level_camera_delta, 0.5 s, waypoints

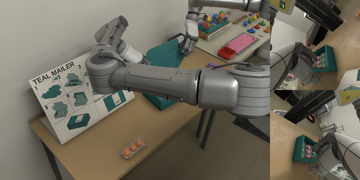R 249 748 1108, -41 91 -8, 15 -2 -99, 44, tips 14 21 134, 25 80 136, 7 81 135, -12 81 131. L 13 747 936, 19 91 36, -90 1 44, 43, tips 14 -21 134, 25 -81 135, 7 -80 135, -12 -81 132. Base. Camera 916, 0 68 73, 100 0 0

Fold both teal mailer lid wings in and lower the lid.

R500500500500500500480t502509500i500487500m500490500r500490500 L500500500500500500481t502491500i500510500m500510500r500512500 B500500500
